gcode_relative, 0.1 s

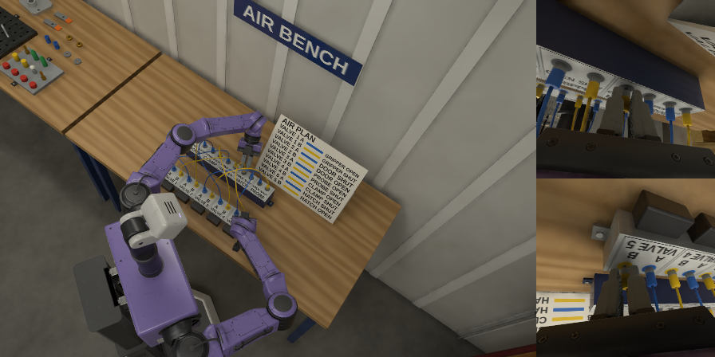R 433 176 68, 28 49 -82, -87 50 0, 13. L 524 382 96, -38 -45 -81, 77 -64 0, 13. Base. Camera 83 -403 1657, 29 39 -87, 90 -42 11

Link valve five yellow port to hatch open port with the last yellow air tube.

T1 G91 G1 X-0.1 Y0.9 Z-1.6 A0.0 B0.0 C0.0 S0.0
T2 G91 G1 X-0.1 Y0.0 Z-1.3 A0.0 B0.0 C0.0 S0.0
